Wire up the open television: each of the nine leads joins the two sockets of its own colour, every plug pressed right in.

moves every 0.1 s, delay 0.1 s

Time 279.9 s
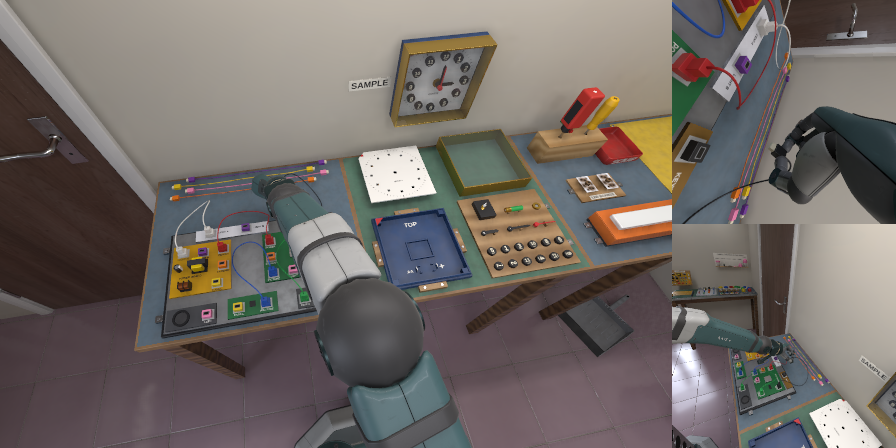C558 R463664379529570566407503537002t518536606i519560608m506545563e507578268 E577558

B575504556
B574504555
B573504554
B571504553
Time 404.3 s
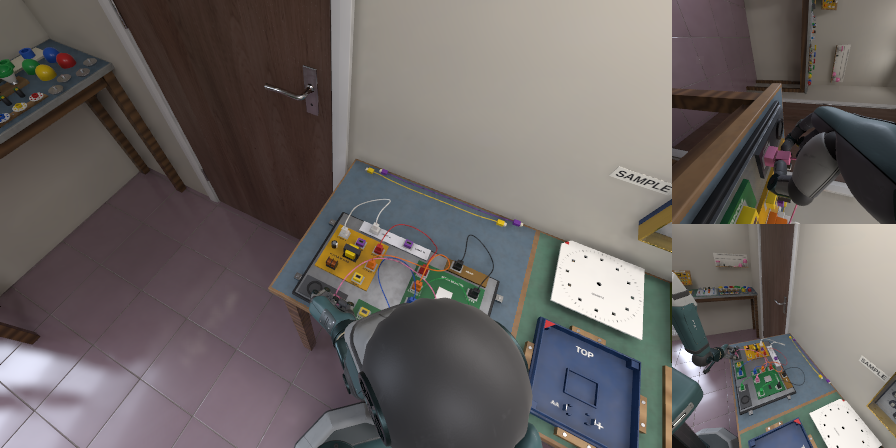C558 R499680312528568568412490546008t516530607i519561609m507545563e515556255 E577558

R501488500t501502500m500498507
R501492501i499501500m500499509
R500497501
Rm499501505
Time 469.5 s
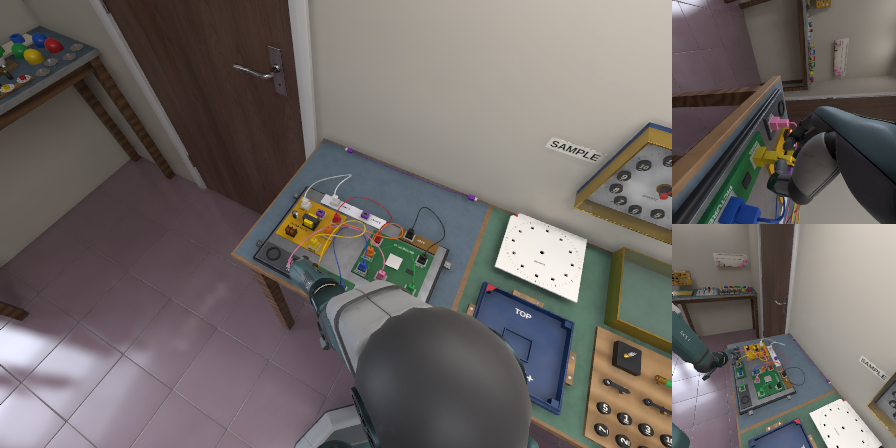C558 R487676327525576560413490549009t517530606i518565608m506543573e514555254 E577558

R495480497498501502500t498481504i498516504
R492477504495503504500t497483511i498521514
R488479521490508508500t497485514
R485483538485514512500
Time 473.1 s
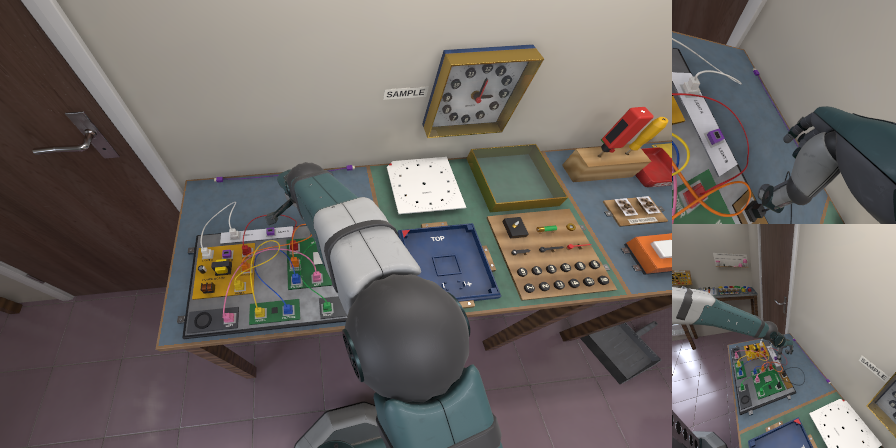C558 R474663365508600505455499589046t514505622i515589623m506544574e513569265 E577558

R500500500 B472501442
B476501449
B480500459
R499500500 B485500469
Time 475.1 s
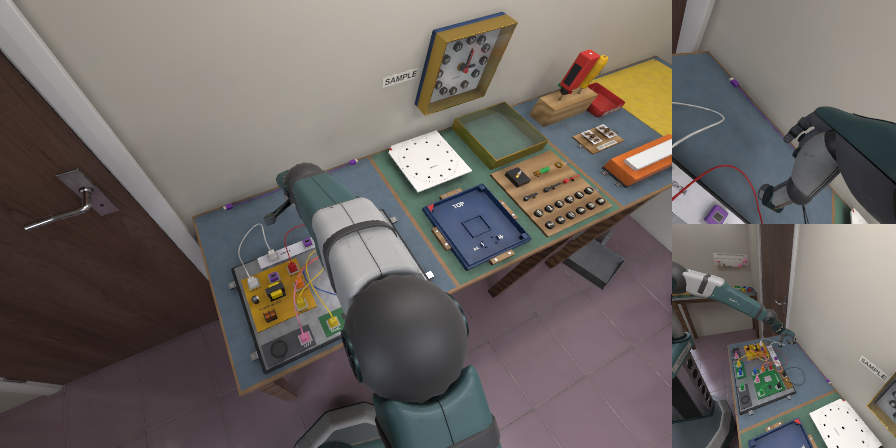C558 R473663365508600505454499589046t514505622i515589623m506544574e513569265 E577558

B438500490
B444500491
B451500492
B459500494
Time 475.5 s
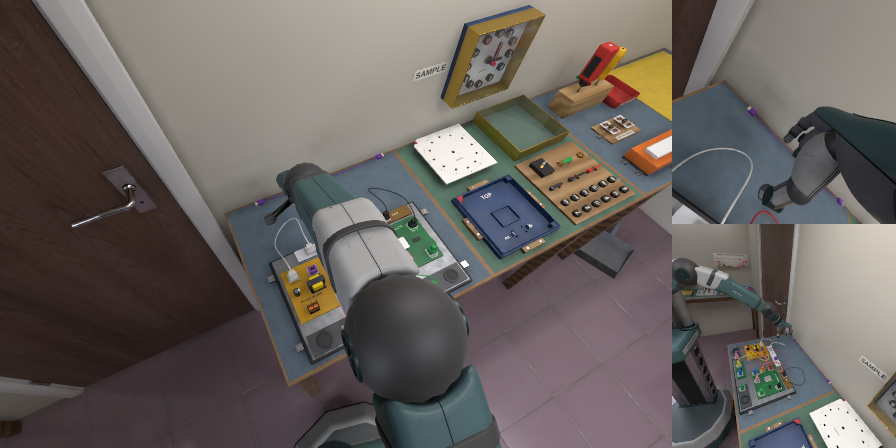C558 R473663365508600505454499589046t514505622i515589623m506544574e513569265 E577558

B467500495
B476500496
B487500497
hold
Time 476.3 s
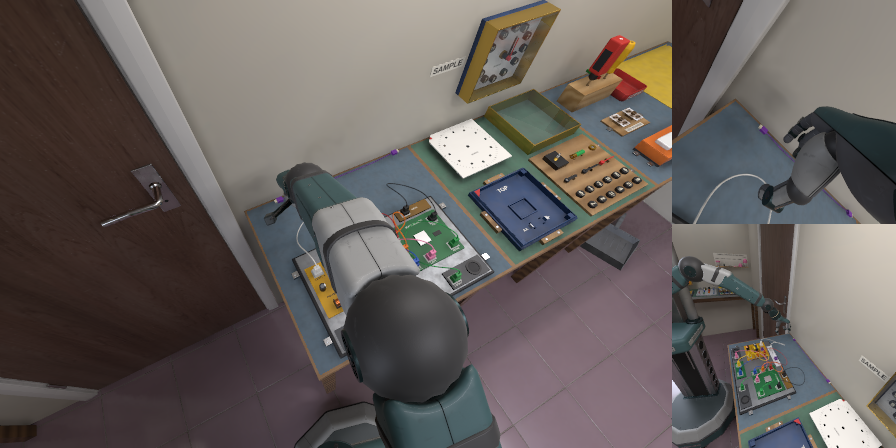C558 R473663365508600505454499589046t514505622i515589623m506544574e513569265 E577558

hold
R496510510499498498500t500499501i500502502
R491522521497496496500t502492502i500507502
R488531529496495495500
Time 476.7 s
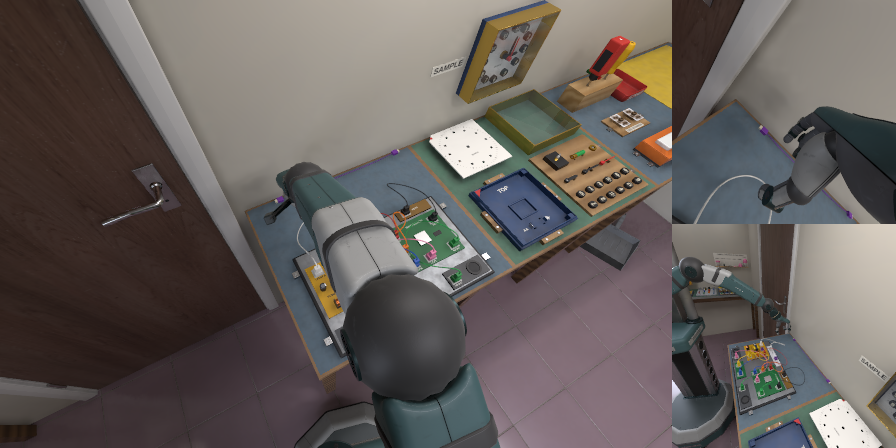C558 R473664367509600504453500588047t514505622i515589624m506544574e512571267 E577558

R488533531497495495500t501494501
R491532523498496497500
R494530515499498498500
R496523508
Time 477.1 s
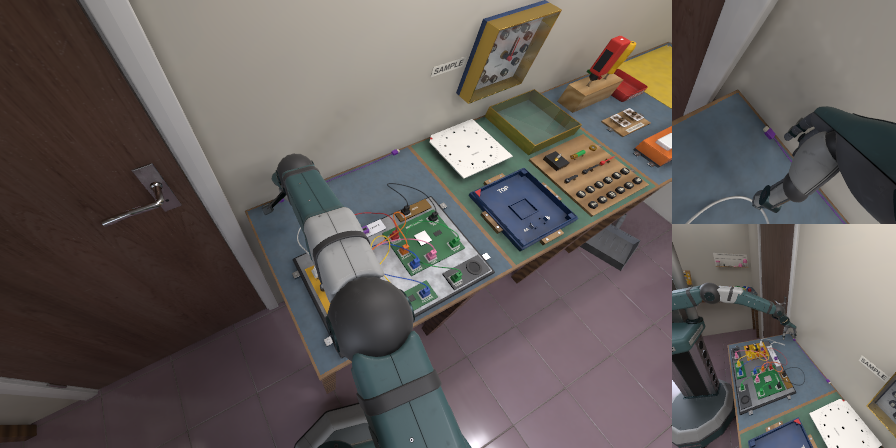C558 R468678377516599499448509585057t516497624i515596625m506544574e508598276 E577558

R498516503
R500509499
R502504495
R505502490
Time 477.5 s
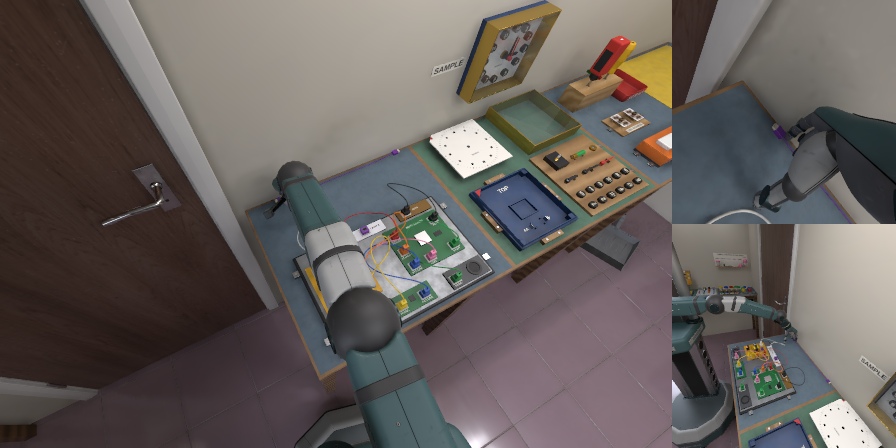C558 R467685379516599500447509584058t515497624i515596625m506544574e508608277 E577558

R507502486
R508501483
R509501482i501496501
R509501482i501495501
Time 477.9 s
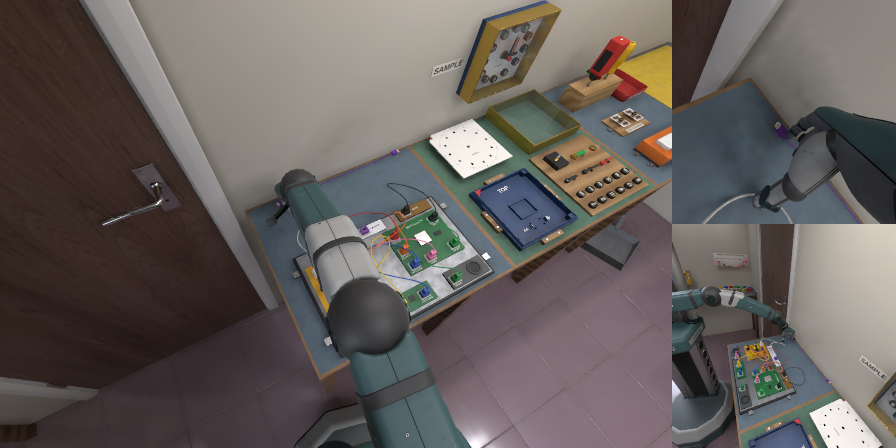C558 R470686375516599500447508585059t515497624i515599624m506544574e508596276 E577558

R509501483t500504500i501492501
R507497486t500509498i500486494
R504491492t500513490i500485489
R500488500500501501500t500514484i501486483
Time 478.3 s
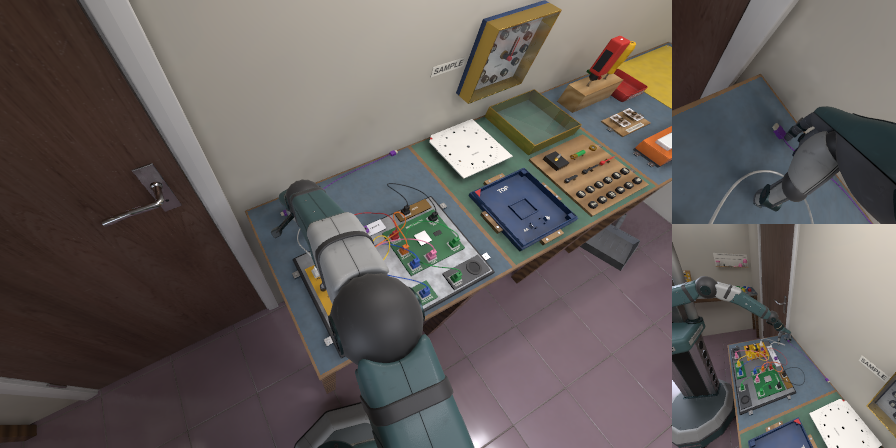C558 R473685368516599500447508585051t515501624i515592624m506544574e510587273 E577558

R496490505500502502500t500510485i501490488
R494494508500502502500t501510490i502490493
R493497509501503502500t501511496i501490498
R493498509501503503500i500495500
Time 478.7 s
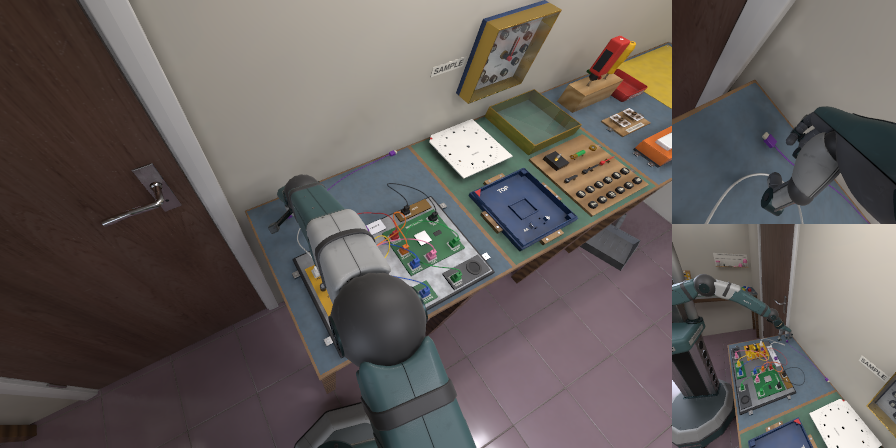C558 R472682369514599500449507586028t516516608i516575608m506544574e510586273 E577558

R493497509501503503500t501509499i500495500
R493498508501503503500t500504500i500499500
R493498509502503503500t500499499i501495498m500500499
R493497509502503503500t500499500i500497500m500500501
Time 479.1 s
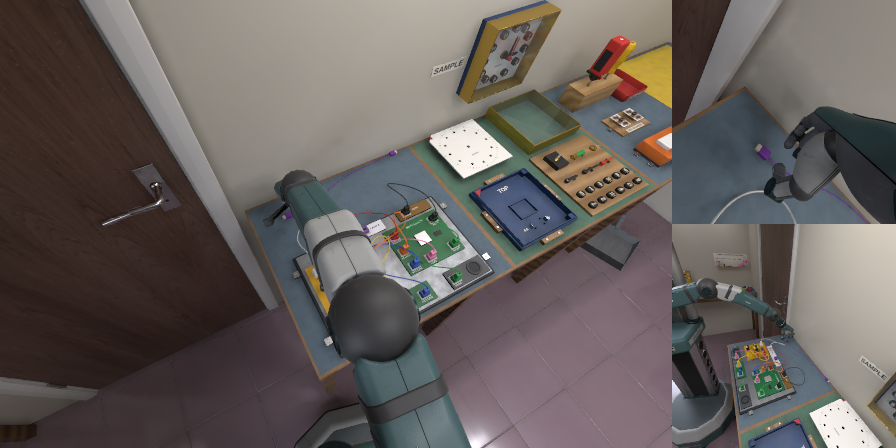C558 R468681373509600501453504588013t517527606i517568608m506544574e508590274 E577558

R494498509501502503500t500501500
R494498508501502502500t501503500i500499501m500500501
R495498506501502502500t501505498i501494498m500500499
R497499504t501500500i500499500m500500499
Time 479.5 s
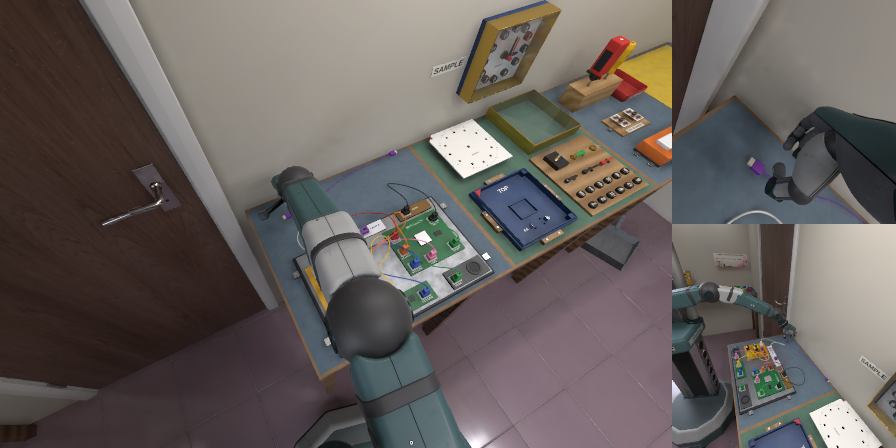C558 R466680377506600502456501590012t517527606i517565608m507543575e508594275 E577558

Rt500500501i500501500
Rt500499501m500500501
hold
hold
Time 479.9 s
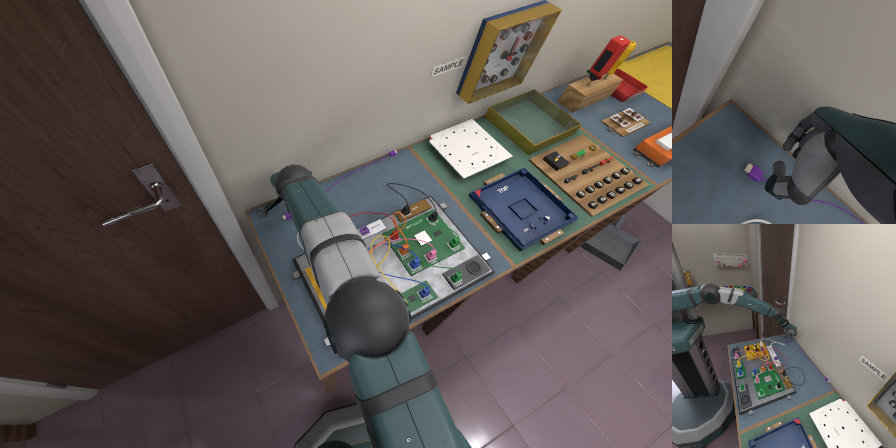C558 R465680378505600503457500590010t518529607i518565607m507543574e508595275 E577558

R502504495
R504511490501499499500
R505517489501498499500
R504521491501498499500
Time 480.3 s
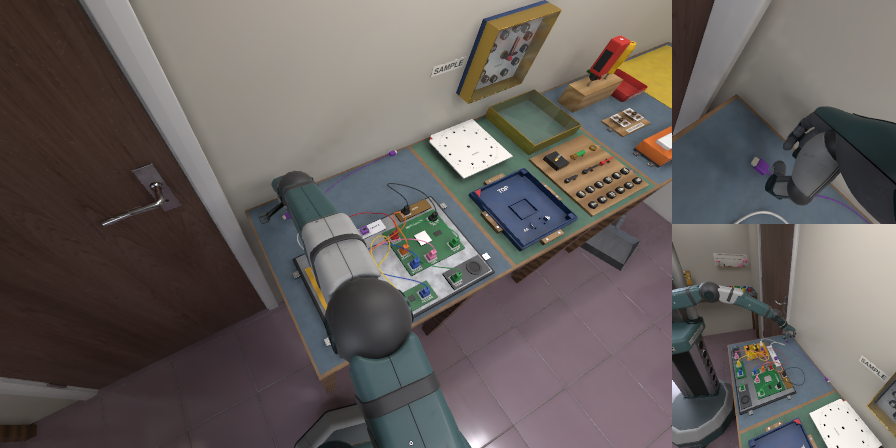C558 R466684375506600504456499590011t518529606i518565607m507543575e508593275 E577558

R503521494
R501516497
R501510499
R500506500
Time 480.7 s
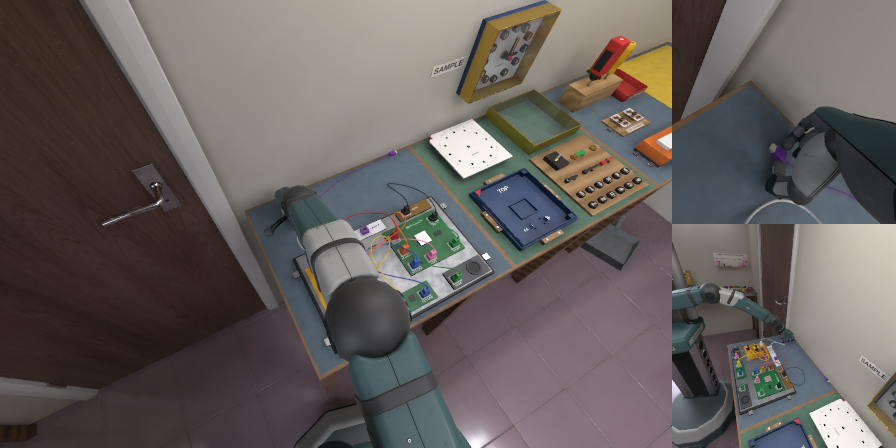C558 R467690373506600504455499589011t518529606i518565607m507543575e508595275 E577558

hold
hold
Rt500505500i500496501
hold
Ri500496501
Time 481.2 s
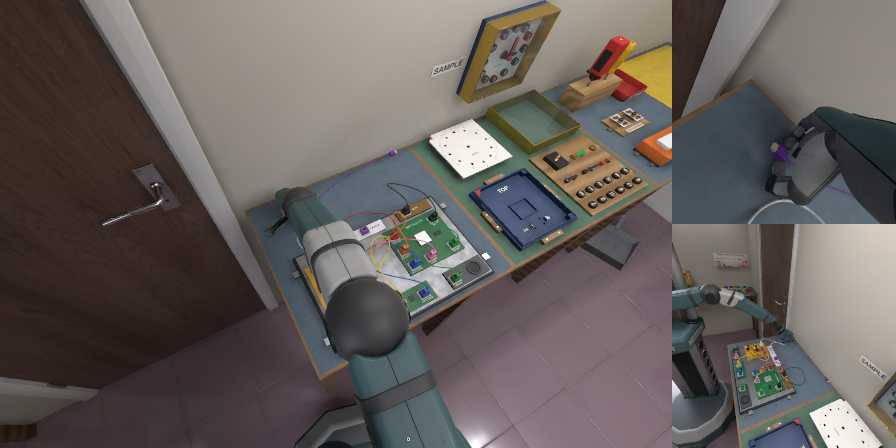C558 R467691374506600504455499589008t518530606i518564607m507543575e508596275 E577558

Ri501495500
R501503498t500501500
Rt500501500i501495500
Rt501504497i501495497m500500499
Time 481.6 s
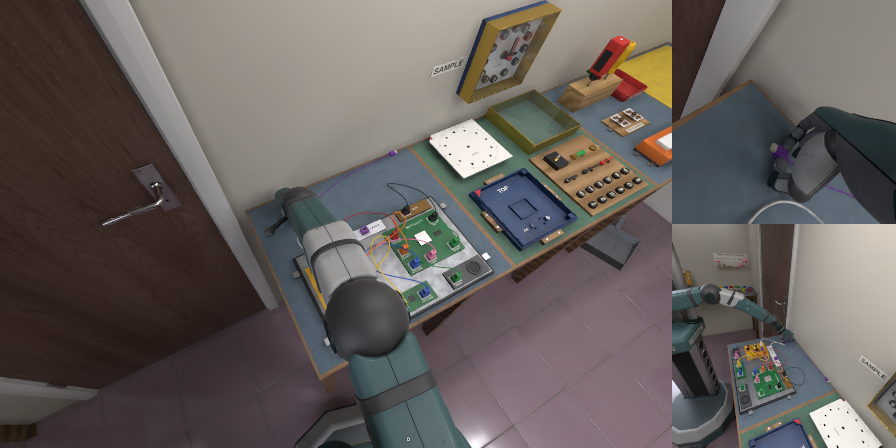C558 R467691374506600505455499589003t518533606i518560608m507543575e508596275 E577558

Rt502513492i503487492m500500497
Rt503522486i504480486
Rm500500497
Rt502523485i499479486m500500497
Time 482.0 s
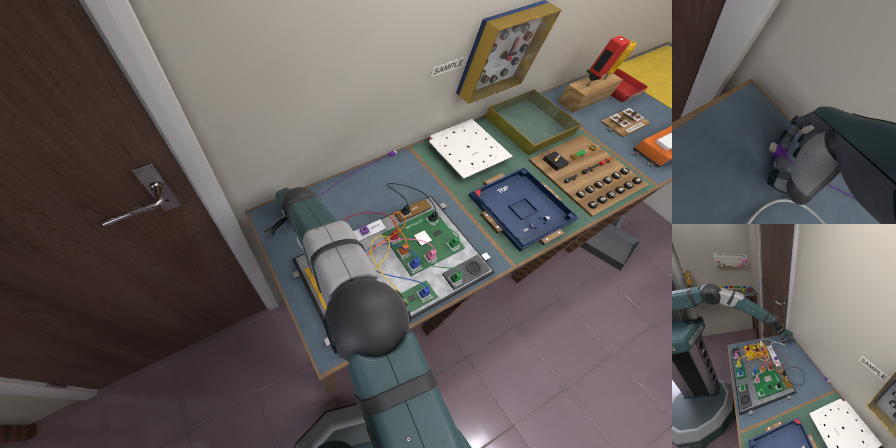C558 R467691374506600505455499589002t519534605i524559607m507543572e508596275 E577558

Rt503523485i502478485m500500497
Ri504478485m500500497
Rm500500497
hold
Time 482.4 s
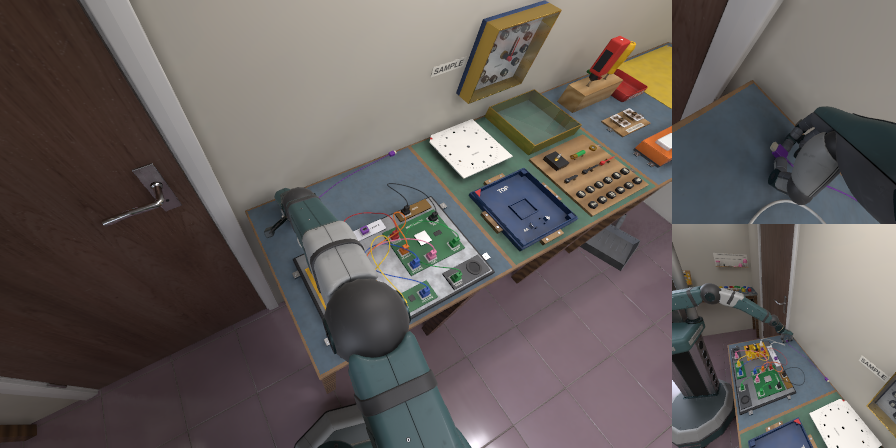C558 R466691373506600505455499589002t518534606i519559607m507543569e508595275 E577558

R501502500m500500497
R502499500
R502492500t503524483m500500497
R503482500501499499500
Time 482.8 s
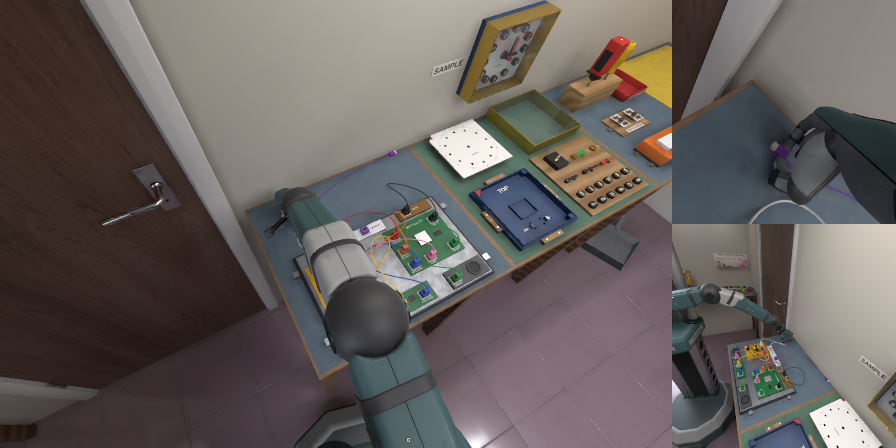C558 R467691373506600504455499589002t518534607i518559608m507544566e508595275 E577558

R506470499502498499500
R509463497502497497500m500501499
R511457494504494495500
R512456487507489493500
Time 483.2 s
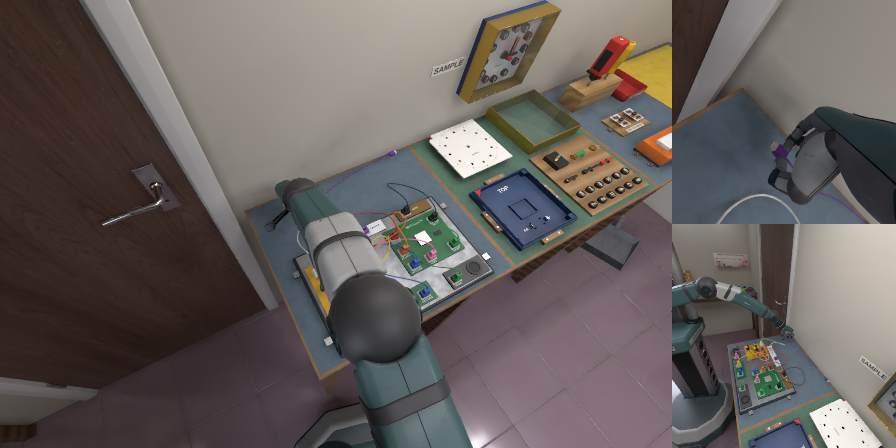C558 R469680373508599507452498588002t518535607i518559608m507544564e509586273 E577558

R512460472511482488500
R511466458515475483500
R510471447519469478500
R509476447519470478500
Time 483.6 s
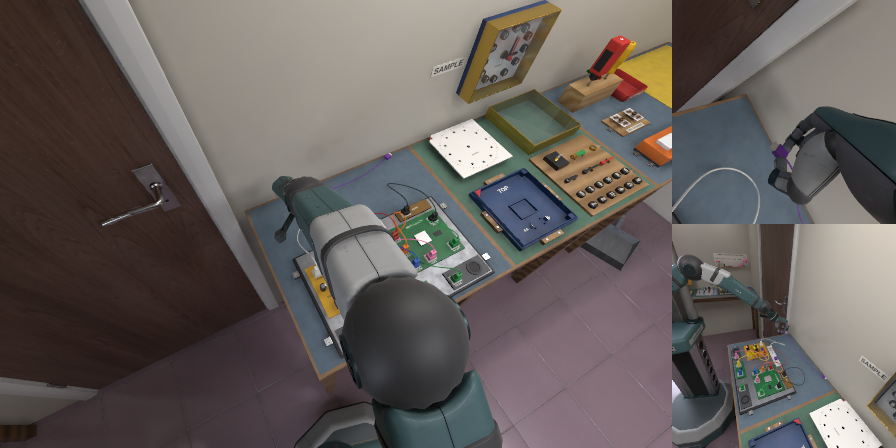C558 R474663363520594527431494572002t518535607i518559608m507544563e513564262 E577558

R507483457516477482500
R505490472510485488500
R502496487504492493500
R500499497
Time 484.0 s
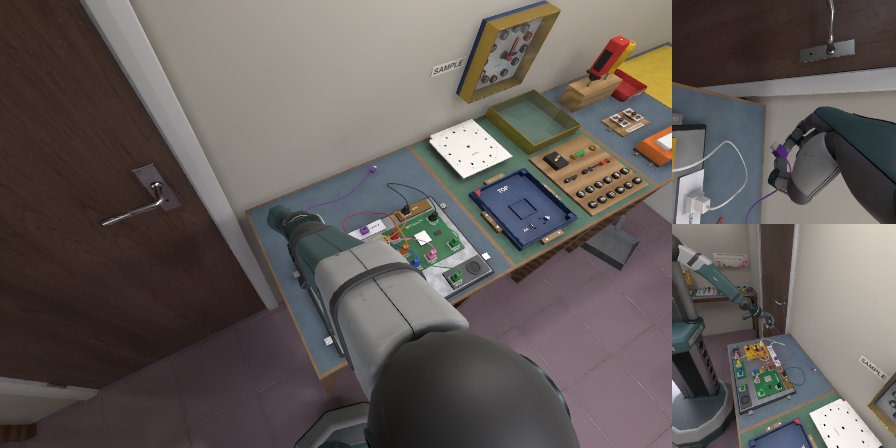C558 R478654346529578556410501544002t518535607i518559608m507544563e515549248 E577558

hold
hold
hold
hold
B502500498
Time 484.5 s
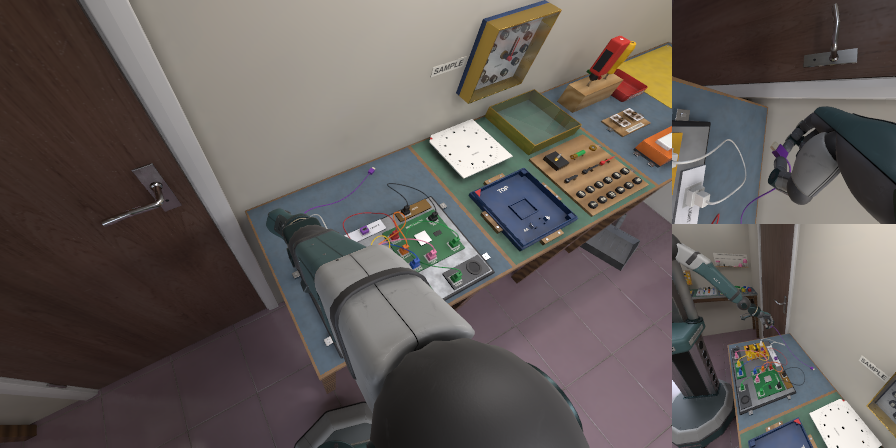C558 R478654345529577557409503542002t518535607i518559608m507544563e516549248 E577558

B511500491
B526500480
B541499469
R504499501500500501500 B551498460
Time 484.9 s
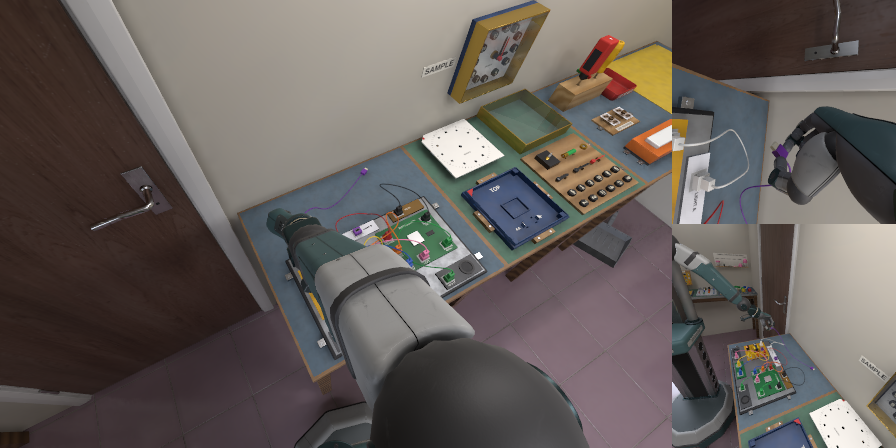C558 R479654346530577557409504542002t518535607i518559608m507544563e517549248 E577558

B556498457
R500500499 B554498460
B548498464
B536499472
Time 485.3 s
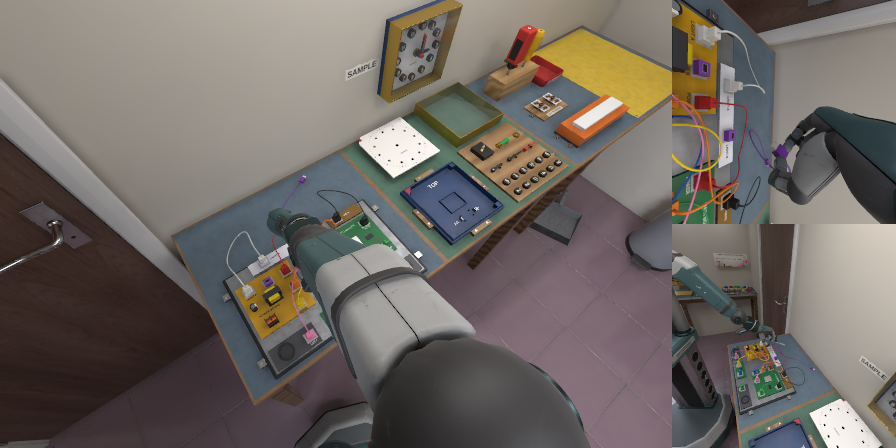C558 R478654345529577557409503542002t518535607i518559608m507544563e515549248 E577558

B522500485
R497499499 B509500497
B506500506
R500500500 B512500516
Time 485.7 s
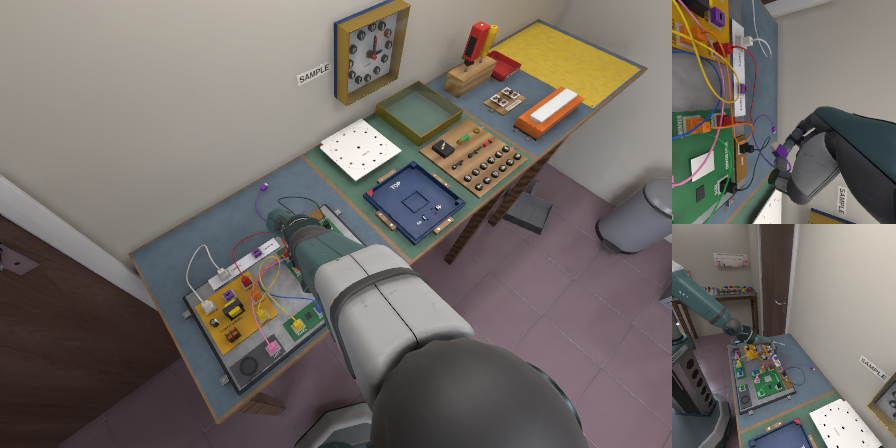C558 R478654345529577557409503542002t518535607i518559608m507544563e515549248 E577558

B522500526
R502500500 B530501535
B537501544
B544502550
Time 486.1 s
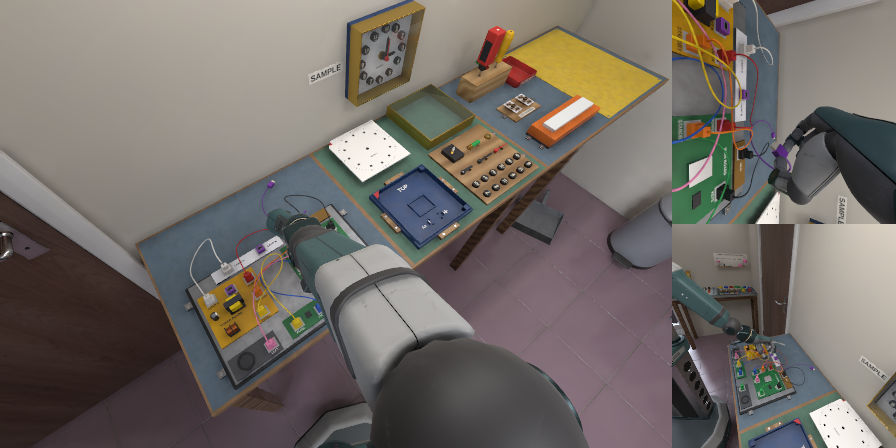C558 R478654345529577557409503542002t518535607i518559608m507544563e515549248 E577558

R500500500 B550502557
B556503564
B561504570
B564504574
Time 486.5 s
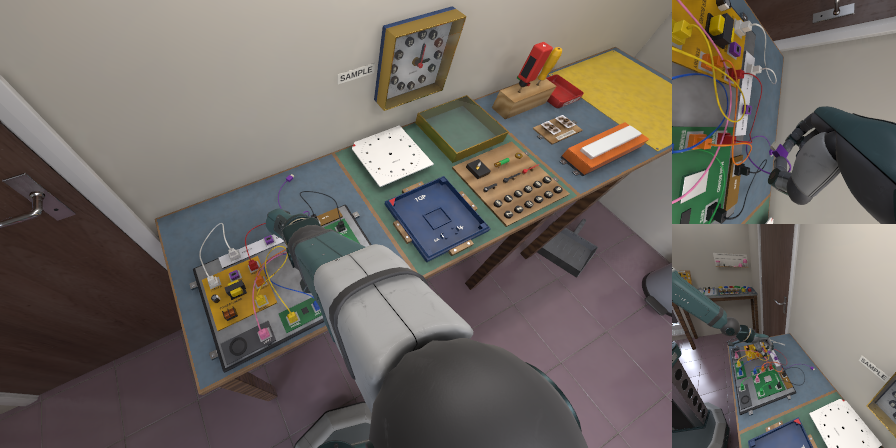C558 R478654345529577557409503542002t518535607i518559608m507544563e515549248 E577558

R500500500 B568505577
B570505580
B572506582
R500500500 B573506582
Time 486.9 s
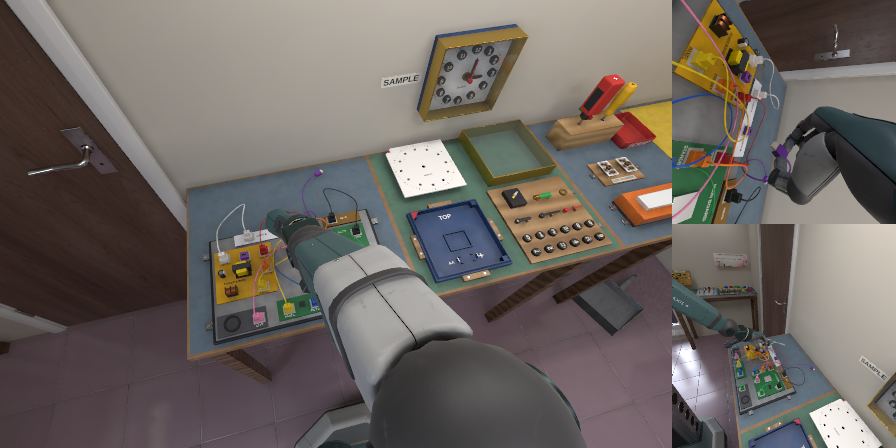C558 R477654345529577557409503542002t518535607i518559608m507544563e515549248 E577558

B573506581
B572506580
B570505578
B567505574
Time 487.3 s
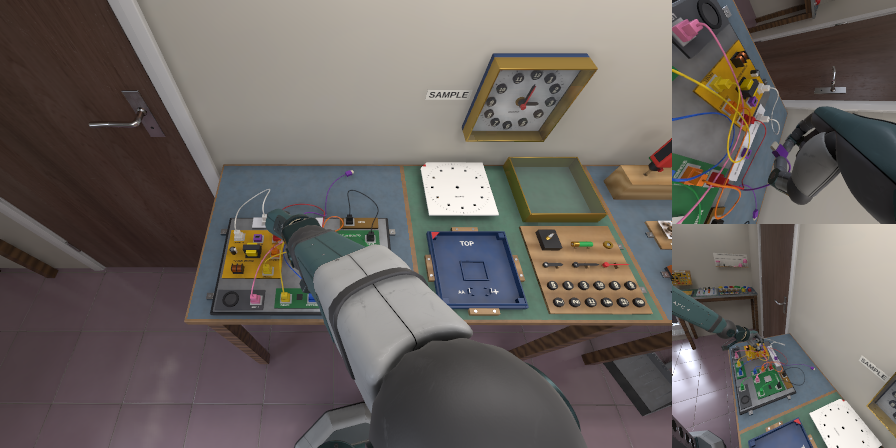C558 R477654345529577557409503542002t518535607i518559608m507544563e515549248 E577558

B563505571
B558504567
B553504559
B548503553
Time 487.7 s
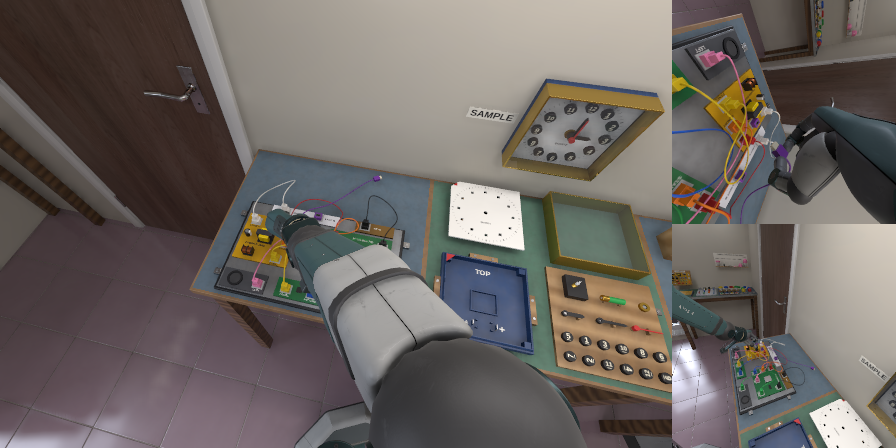C558 R477654345529577557409503542002t518535607i518559608m507544563e515549248 E577558

R500500500 B541503545
B534502537
B527502529
R500499500 B519501520
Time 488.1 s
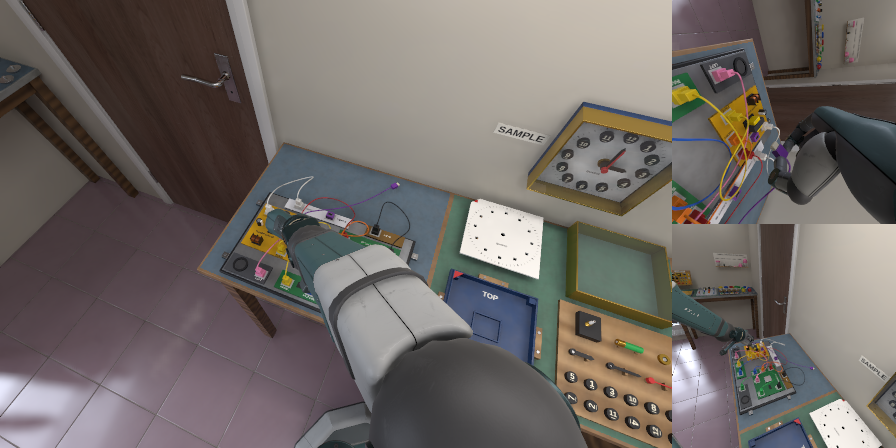C558 R477654345529577557409503542002t518535607i518559608m507544563e515549248 E577558

R501499500 B511501511
hold
hold
R500500500
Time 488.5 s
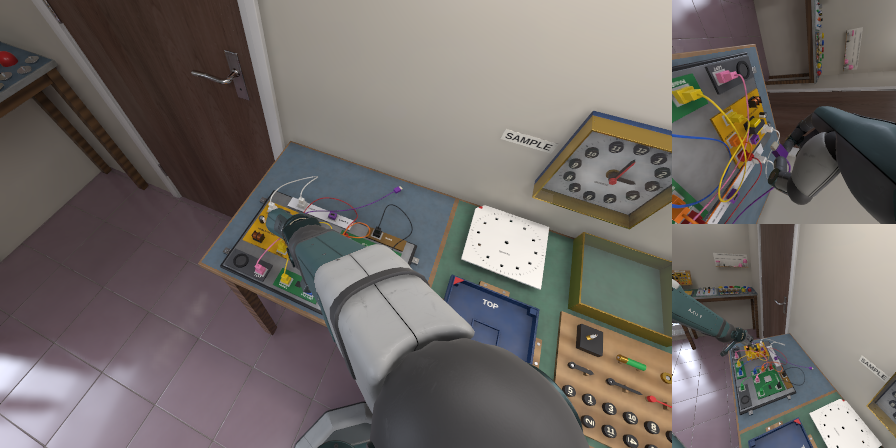C558 R478654345529577557409503542002t518535607i518559608m507544563e515549248 E577558

hold
hold
hold
hold
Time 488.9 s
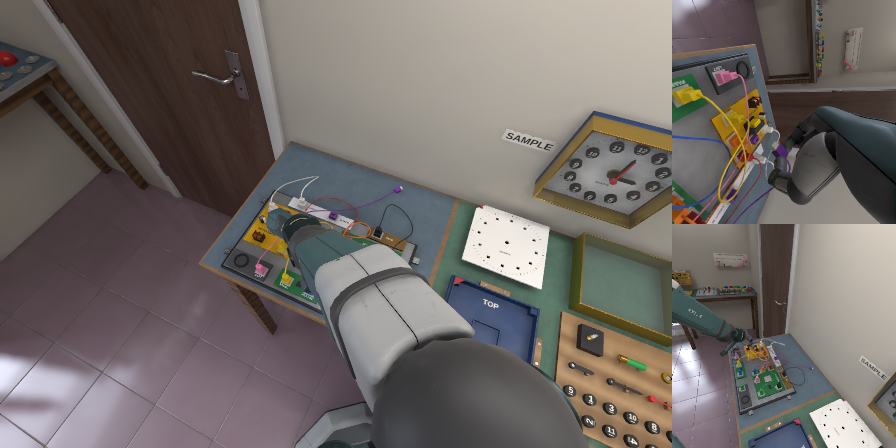C558 R478654345529577557409503542002t518535607i518559608m507544563e515549248 E577558

hold
R496508516501500500500
R493517533503501500500t501520486i504480487m500501499
R490523545503501501500t501516489i504484490
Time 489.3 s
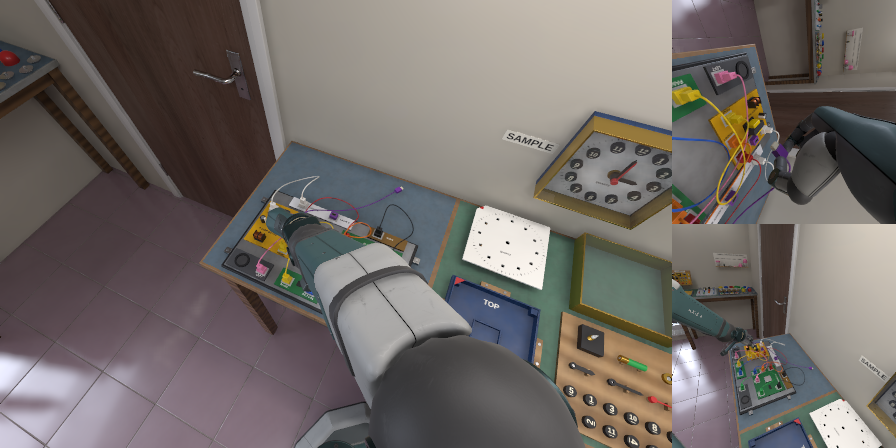C558 R477656350529576558409503542002t518535607i518559608m507544563e514554253 E577558

R489524548504501501500t500513492i502487493
R489524548505501501500t500511493i502489494
R490525545t500509494i502490495
R493526532503500500500t500508495i502491495
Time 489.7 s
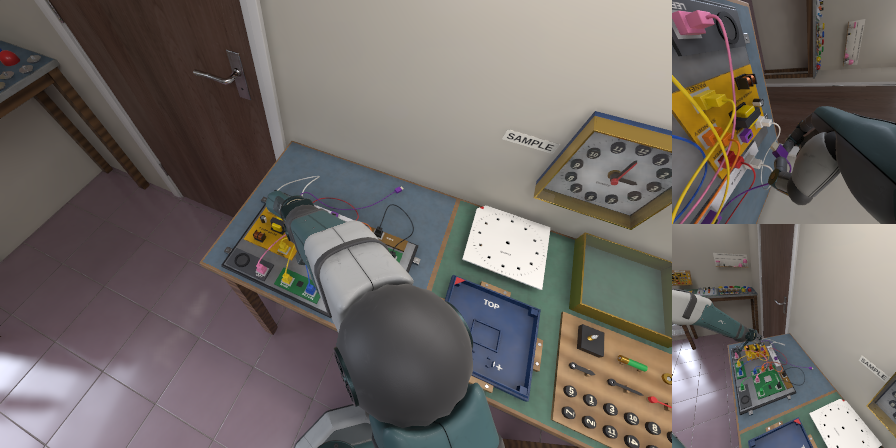C558 R473666370529574561410499544003t518534606i518559608m507545562e510572266 E577558

R496526516t500507496i501492496
R497524506i501493496
R498521503t500506496
R499516501
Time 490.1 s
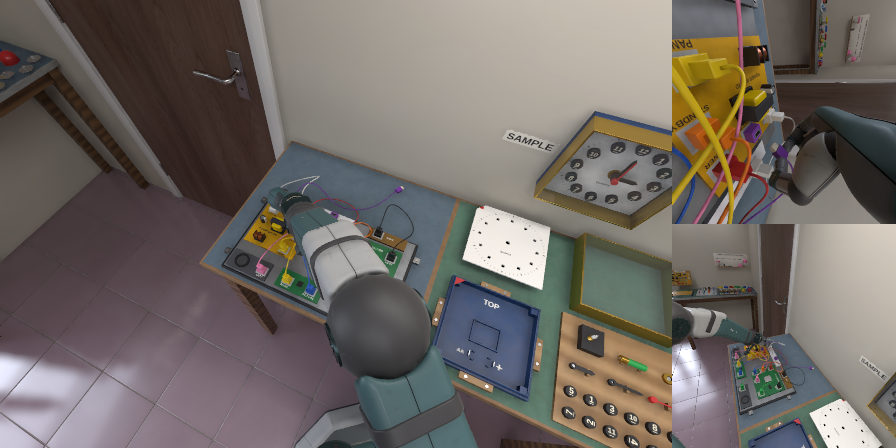C558 R471676377530573562410499544003t517534606i518559608m507545562e509580270 E577558

R499510499t501507497i501492497
R499505497
R498503497
R498500497
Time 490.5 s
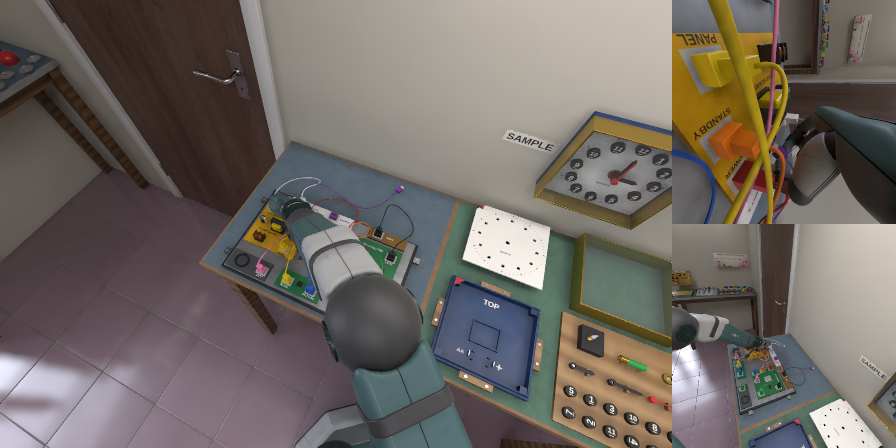C558 R471681377529572563410499544003t517534606i518559608m507545562e508584271 E577558

R499499496
R499498496
R499498497500500500500
R499497497
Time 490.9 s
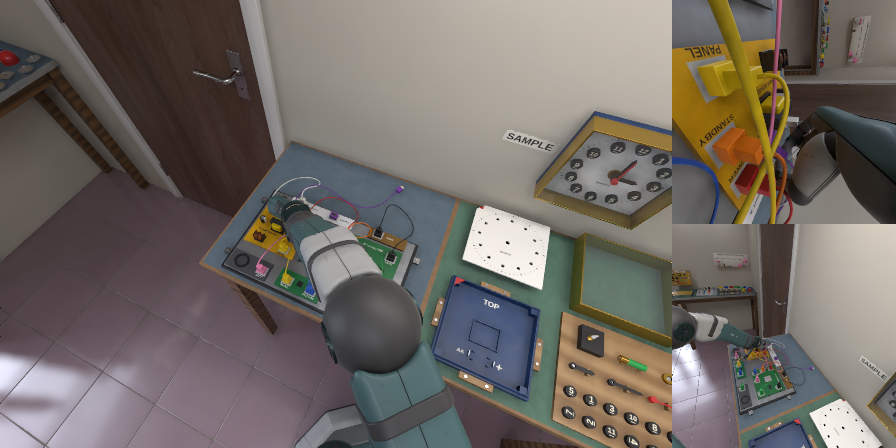C558 R470681375529573563410498543003t517534606i518558609m507545562e508582271 E577558

R499497497
R498497497501499500500
R498498496
R499498496
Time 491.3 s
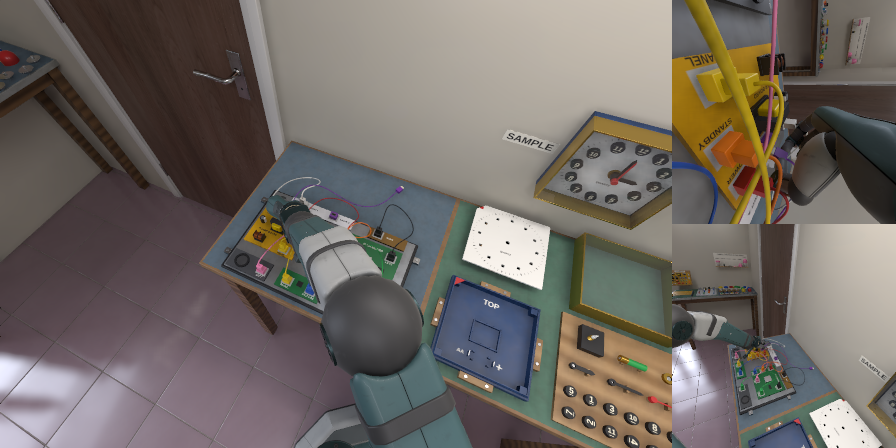C558 R469680374528572563410498543003t517534606i518558609m507545562e507581270 E577558

R499498497
R499497498
R499496498
R500494499
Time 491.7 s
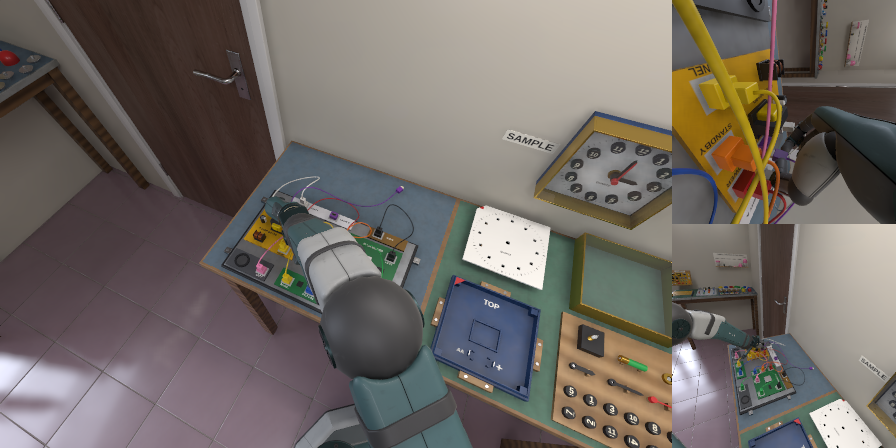C558 R469679373528572563409498542003t517534606i518558609m507545562e507580269 E577558

R500492500498500500500
R498493499494500498500
R496495497489500497500
R496497495486501496500
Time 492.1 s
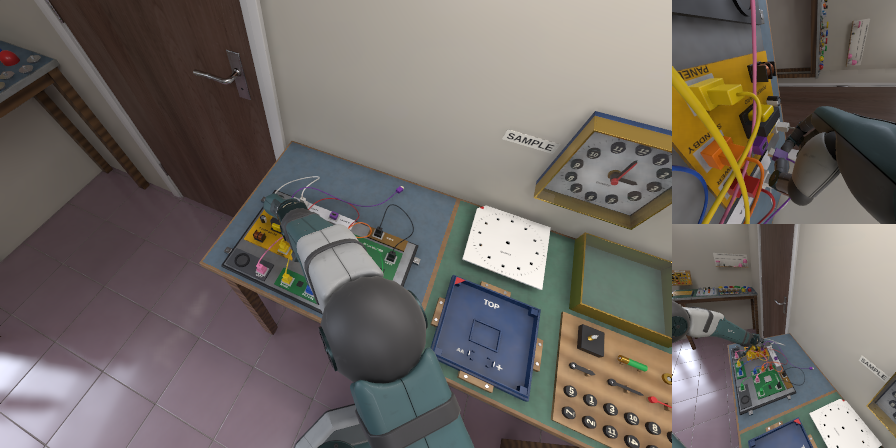C558 R469676373529574561409501542003t517534606i518558609m507545562e507578269 E577558

R496498495486501496500
R497499497492501498500
hold
hold
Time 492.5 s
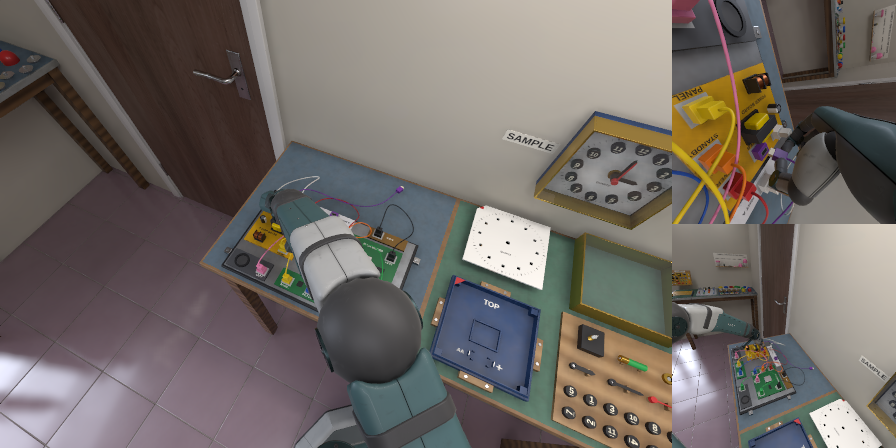C558 R467676371533582547410512542003t517534606i518558609m507545562e507579269 E577558

R500499500500500500500
hold
R500500500
R501503501503500501500
R502506503505501503500
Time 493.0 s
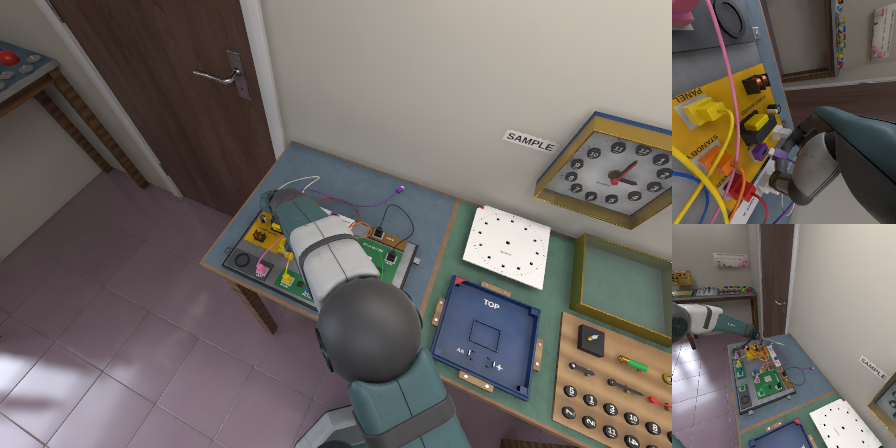C558 R467676371533582547410512542003t517534606i518558609m507545562e506579269 E577558

R502507502504501502500
R501505501
R501503502502500500500
R501502503502500501500
